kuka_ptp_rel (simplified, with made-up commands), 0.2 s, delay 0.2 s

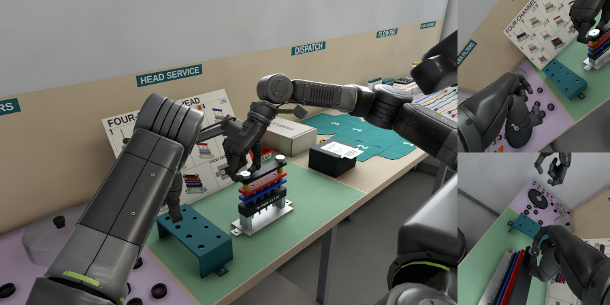R joints 107 23 -82 83 113 -68 -26, 509 23 997, 0 0 -100, 7 100 0, 10, tips 14 30 106, 22 65 108, 6 45 63, -10 42 56, -22 42 51. L joints 121 69 -80 120 88 -85 43, 442 269 1053, 0 0 -100, -99 17 0, 16, tips 17 -25 106, 17 -69 107, 6 -43 74, -10 -41 66, -22 -39 60. Torso joints 198. Base. Camera 3 489 1390, 70 -58 -43, -65 -76 -4

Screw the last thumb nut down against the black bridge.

R: PTP_REL {A1 0.24, A2 0.10, A3 -0.16, A4 0.42, A5 -0.84, A6 0.23, A7 2.02}
R: GRIP(0.0)
L: PTP_REL {A1 -0.06, A2 -0.09, A3 -0.05, A4 -0.13, A5 -0.05, A6 0.05, A7 -0.05}
L: GRIP(16.2)
